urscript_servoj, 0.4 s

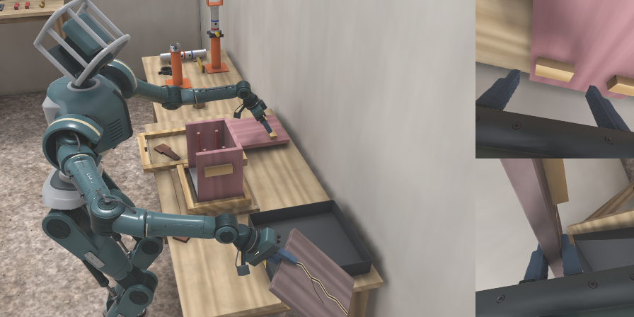R joints 79 60 -86 66 -95 29 105, 685 -469 238, 81 5 -59, -59 16 -79, 18. L joints 42 40 -20 61 37 -69 14, 621 497 104, 47 15 -87, -31 95 0, 95. Torso joints 373. Base. Camera 599 -1469 1241, -4 83 -56, 100 5 0
servoj([1.3836, 1.0542, -1.4981, 1.1492, -1.6665, 0.5097, 1.8275]) # right
rq_move(214) # right
servoj([0.7375, 0.7046, -0.3517, 1.0575, 0.6414, -1.1998, 0.2374]) # left
rq_move(36) # left
set_torso([0.373])
set_base([0.000, 0.000, 0.0000])

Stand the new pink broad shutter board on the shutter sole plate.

servoj([1.3819, 1.0630, -1.4986, 1.1632, -1.6829, 0.4918, 1.8420]) # right
rq_move(255) # right
servoj([0.7334, 0.7069, -0.3492, 1.0618, 0.6439, -1.1978, 0.2374]) # left
set_base([0.001, 0.001, -0.0051])
